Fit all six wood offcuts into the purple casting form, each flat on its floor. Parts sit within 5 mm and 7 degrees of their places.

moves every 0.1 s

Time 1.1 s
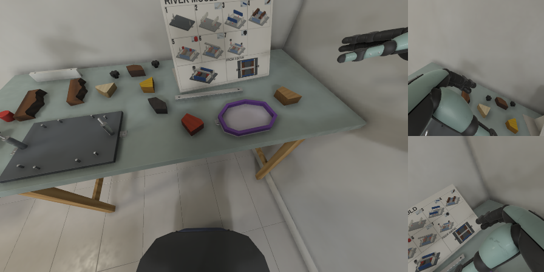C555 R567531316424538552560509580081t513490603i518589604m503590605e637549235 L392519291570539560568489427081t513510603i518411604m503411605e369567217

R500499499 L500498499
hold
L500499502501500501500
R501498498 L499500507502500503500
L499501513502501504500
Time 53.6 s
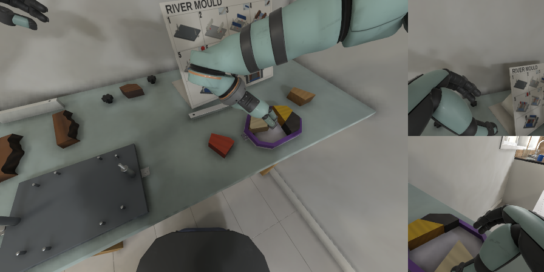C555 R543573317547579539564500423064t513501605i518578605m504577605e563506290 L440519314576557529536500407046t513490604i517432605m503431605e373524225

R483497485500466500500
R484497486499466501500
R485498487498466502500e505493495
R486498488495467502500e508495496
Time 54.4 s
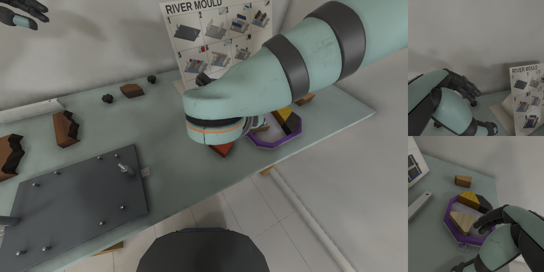C555 R526573307492591540598499522064t513501605i518578605m504577605e568498285 L440519314576557529536500407046t513490604i517432605m503431605e373524226

R487500493483470496500
R487501494483470493500
R487503494484471491500
R488504494486474490500
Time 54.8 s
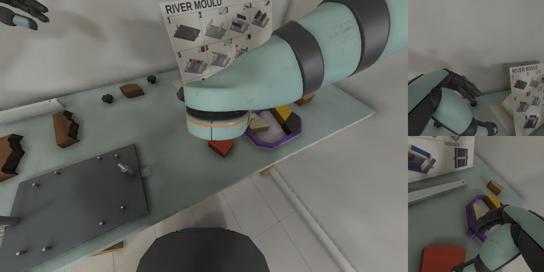C555 R520575304492599511578499563064t513501605i518578605m504577605e570497284 L440519314576557529536500407046t513490604i517432605m503431605e373524226

R491504496489478491500
R495506497492484493500
R498509497496491496500
R500507498499496499500
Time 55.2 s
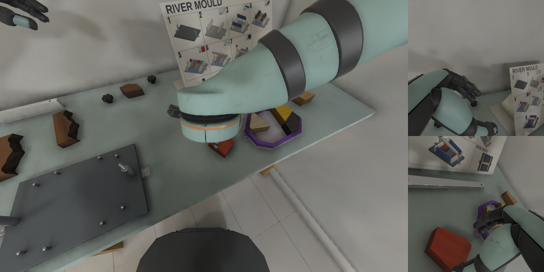C555 R518578303500600500564500577064t513501605i518578605m504577605e567497284 L440519314576557530536500407046t513490604i517432605m503431605e373524226

hold
R501499499
hold
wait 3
R502499500
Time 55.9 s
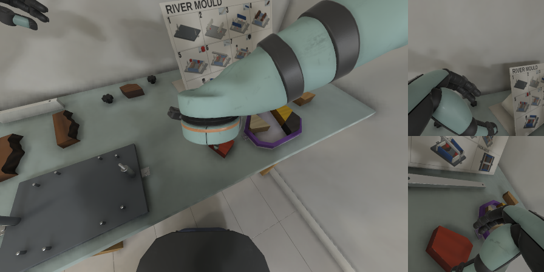C555 R518579303500600500563500578064t513501605i518578605m504577605e567498285 L440519314576557529536500407046t513490604i517432605m503431605e373524226

hold
hold
hold
R501501499t500498500i500502500m500503500
R501504498
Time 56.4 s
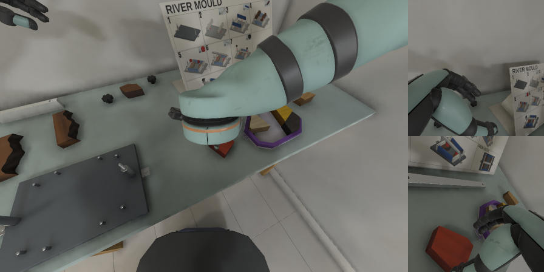C555 R518580303500600500563500578066t513500605i518579605m504579605e567498285 L440519314576557529536500407046t513490604i517432605m503431605e373524226

R501508498m500502500
R501512499
R501512499
R501511499500500500500
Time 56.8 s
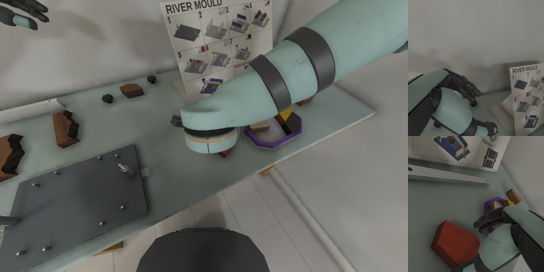C555 R518585302500600500563500578068t513499605i518579605m504580605e565501287 L440519314576557529536500407046t513490604i517432605m503431605e373524226

R501508499
R501505499
hold
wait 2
Rt500505500i500495500m500495500
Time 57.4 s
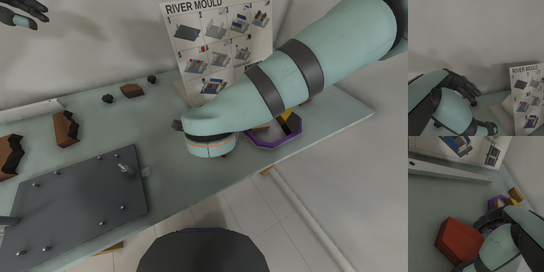C555 R518588302500600500563500578068t513499605i518579605m504580605e564503288 L440519314576557529536500407046t513490604i517432605m503431605e373524226

Rt500511500i500489500m500489500
Rt500511500i500488500m500488500
Rt500501500i500499500m499500500
Rt500505500i500498500m500499500
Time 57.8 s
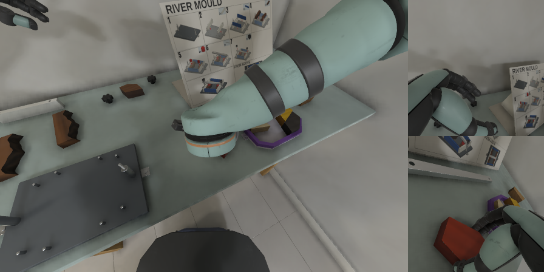C555 R518588302500600500563500578053t513506605i518571605m503572606e564503288 L440519314576557529536500407046t513490604i517432605m503431605e373524226

Rt501512499i500494500m500497499
Rt501519498i500488499m500493499
hold
R501494499t501518498i500487499m500491499
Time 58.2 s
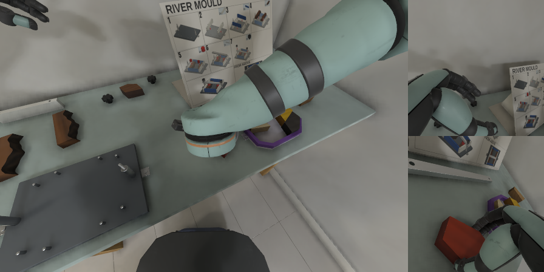C555 R518587302500600500563500578048t513509605i518569605m503572605e564503288 L440519314576557529536500407046t513490604i517432605m503431605e373524226

R501486499
R507479503500497500500i499488498
R516474509500491500500
R527474518500484500500
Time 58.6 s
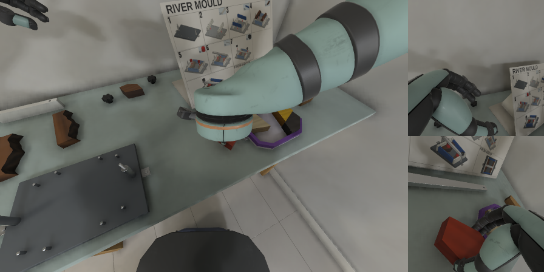C555 R523578306500600500555500584048t513509605i518568605m503570605e572498284 L440519314577557529536500407046t513490604i517432605m503431605e373524226

R537477525500479500500
R543482529500476500500
R545487531500475500500
R545492531501475500500
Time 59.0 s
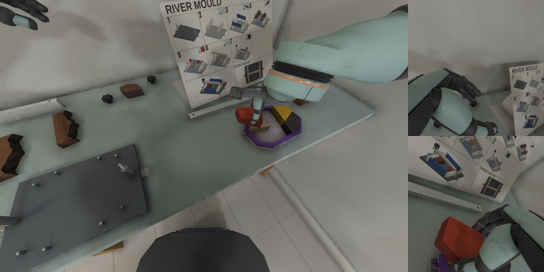C555 R541572319500600499521501598048t513509605i518568605m503570605e599500273 L440519314576557529536500407046t513490604i517432605m503431605e372524226

R545496531501475500500t500519497i500489499
R540501528501476500500
R532505522501479500500
R522509515500485499500
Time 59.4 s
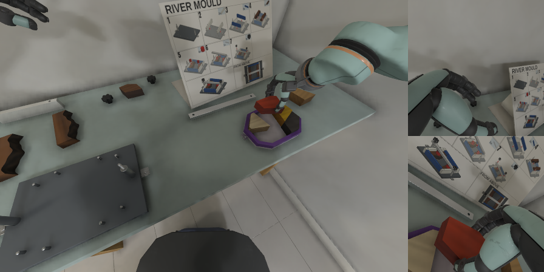C555 R557573331500600500487500599048t513509605i518568605m503571605e616510263 L440519314576557529536500407046t513490604i517432605m503431605e372524226

R512511507500492499500
R504508502
R500502500501499500500
hold
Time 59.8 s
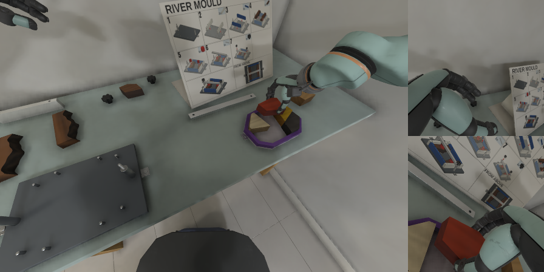C555 R559577332500600500482500598048t513509605i518568605m503571605e618512263 L440519314576557529536500407046t513490604i517432605m503431605e372524225

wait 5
R500498498
hold
hold
R500501500
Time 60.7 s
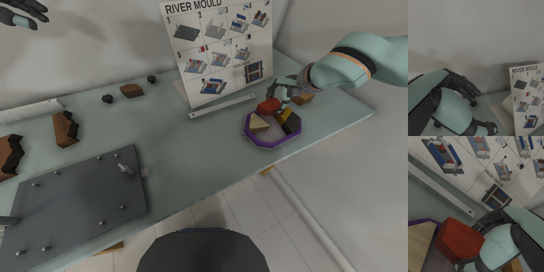C555 R558577332500600500482500598048t513509605i518568605m503571605e618512263 L440519314576557529536500407046t513490604i517432605m503431605e372524226

R499503501500499501500
R499503501
R500502500
R501504499
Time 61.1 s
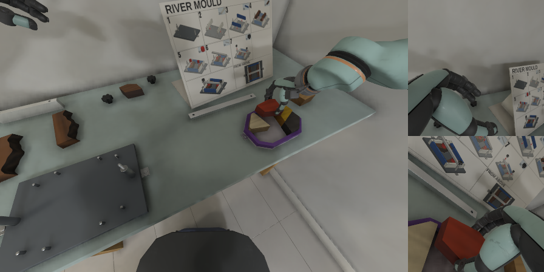C555 R558579333499600500481500598048t513509605i518568605m503571605e618513263 L440519314576557529536500407046t513490604i517432605m503431605e372524225

R500506498
R500507497
R501507497
R501506497
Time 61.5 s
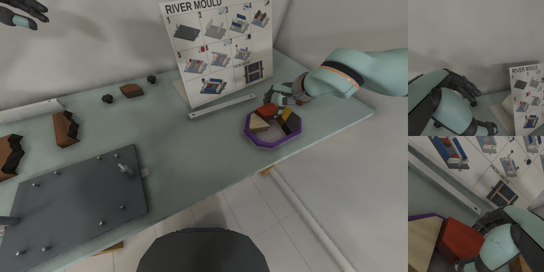C555 R558583332499600500481500598048t513509605i518568605m503571605e618514264 L440519314576557529536500407046t513490604i517432605m503431605e372524225

R501505498
R500505500
R499506501
hold
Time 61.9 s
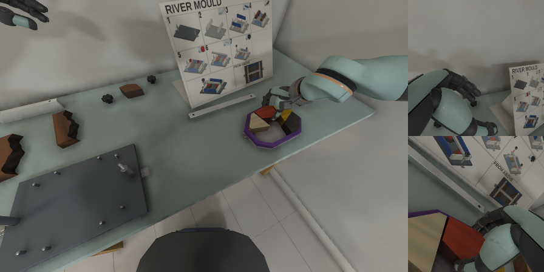C555 R558586333499600500481500598048t513509605i518568605m503571605e618515265 L440519314576557529536500407046t513490604i517432605m503431605e372524225

R500500500
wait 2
Rt500514498i499492499m501494499
Rt500505500i500497500m500498500
Rt500499500i500501500m500501500
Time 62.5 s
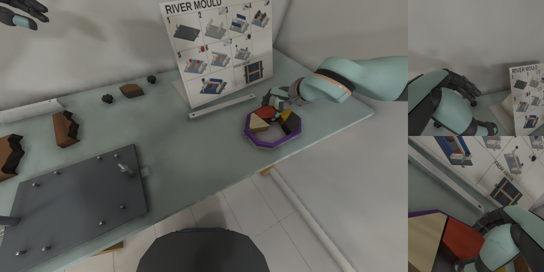C555 R558586333499600500481500598049t513508604i518568605m503571605e618516266 L440519314576557529536500407046t513490604i517432605m503431605e372524225

Rt500499500
Rt500499500i500502500m500502500
Rt500498500i500503500m500503500
Rt500495500i500507500m500506500
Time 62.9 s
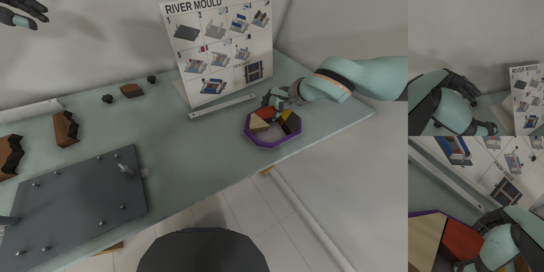C555 R558586333499600500481500598053t512506605i518571605m503573606e618516266 L440519314576557529536500407046t513490604i517432605m503431605e372524225

Rt500493500i500508500m500507500
Rm500505500
Rt500497500
R500497499
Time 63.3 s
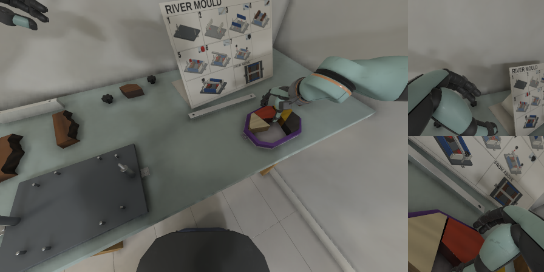C555 R558586333499600500481500598067t512500605i518578605m503579606e618516266 L440519314576557529536500407046t513490604i517432605m503431605e372524225

R501490498
R502481498500502500500
R504478498500511500500
R506477498500522500500
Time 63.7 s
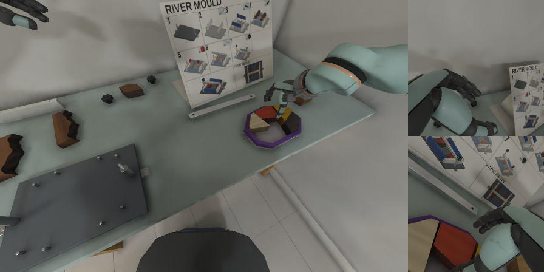C555 R559581333499600500485500599067t512499605i518578605m503579606e618513264 L440519314576557529536500407046t513490604i517432605m503431605e372524225

R508475497500530500500e488484503
R510473496500535499500e484480504
R511472496500537499500e482480506
R511473496500538499500e480480507
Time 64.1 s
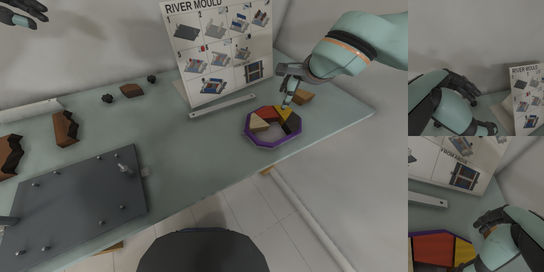C555 R563568332499600500538500592067t512499605i518578605m503579606e613506264 L440519314576557529536500407046t513490604i517432605m503431605e372524226

R512473496500538499500
R512474496500538499500
R512475497500538500500
R511477496500538500500
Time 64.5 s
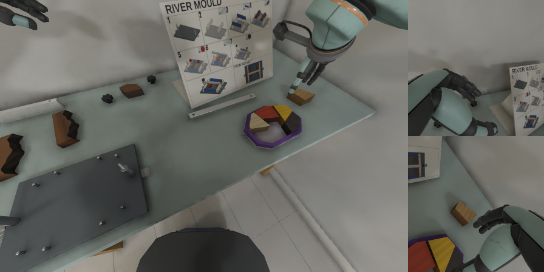C555 R568557330499600501583500556067t512499605i518578605m503579606e604498267 L440519314576557530536500407046t513490604i517432605m503431605e373524226

R511478496499537499500
R511479497499537499500e479492510
R508483497500533499500e483497511
R506489498500526500500e485497509
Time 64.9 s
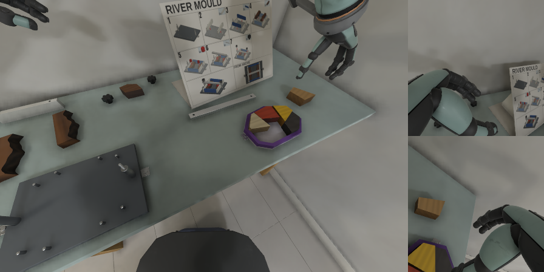C555 R572549329500600500600500505067t512499605i518578605m503579606e596494270 L440519314576557530536500407046t513490604i517432605m503431605e373524226

R504494498500518500500e488498507
R502496498500511499500
R502498499500506499500
hold
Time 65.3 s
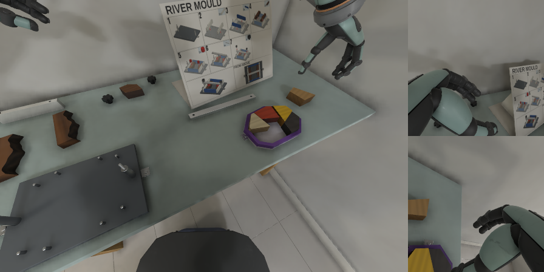C555 R573548329500600500599500485067t512499605i518578605m503579606e592493272 L440519314576557529536500407046t513490604i517432605m503431605e373524225

hold
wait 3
R501499498
hold
hold
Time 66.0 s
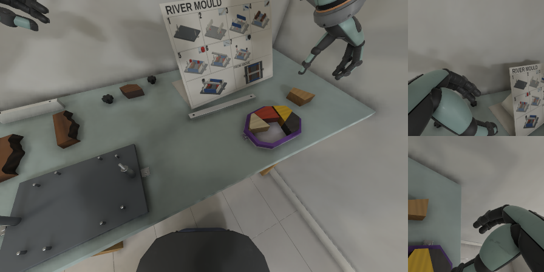C555 R573548329500600500599500485067t512499605i518578605m503579606e592493272 L440519314576557529536500407046t513490604i517432605m503431605e373524225

hold
B500500502
B500500510
B500500521
B500500532
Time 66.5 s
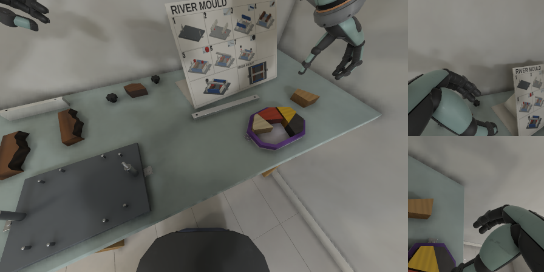C555 R573548329500600500599500485067t512499605i518578605m503579606e592493272 L440519314576557529536500407046t513490604i517432605m503431605e372524225

B500499542
B501499551
B501500559
B500500566
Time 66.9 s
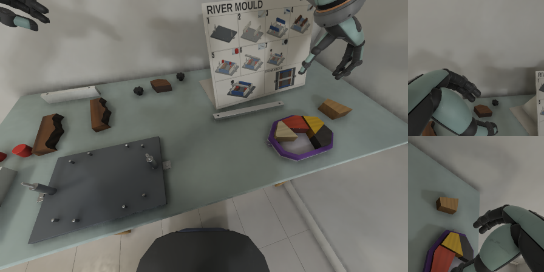C555 R573548329500600500599500485067t512499605i518578605m503579606e592493272 L440519314576557530536500407046t513490604i517432605m503431605e372524225

B500499571
B501499574
B501499577
B500499577
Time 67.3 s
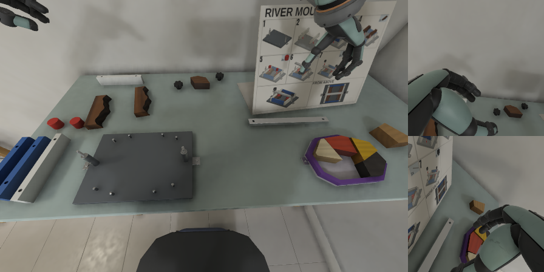C555 R573548329500600500599500485067t512499605i518578605m503579606e592493272 L440519314576557530536500407046t513490604i517432605m503431605e373524225

B500499576
B501500573
B501500568
B500499562
